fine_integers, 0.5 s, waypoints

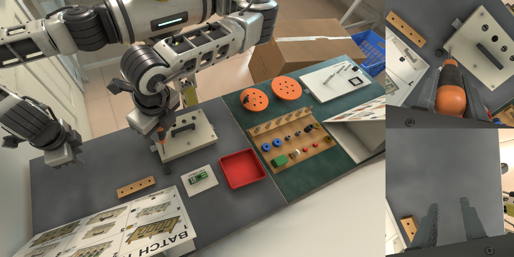R 292 -391 912, 0 0 -100, -100 9 0, 30. L 381 -162 1019, 1 0 -100, -42 91 0, 29. Base. Camera 607 -212 1451, -40 26 -88, 48 88 5
29161,-39116,91236,21203,-23178,-76,2996,38099,-16154,101869,-6728,30624,-34,2879,0,0,0

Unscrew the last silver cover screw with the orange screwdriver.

29155,-39121,91224,21203,-23178,-77,2996,38053,-16373,101560,651,31350,-49,130,-3,1,1
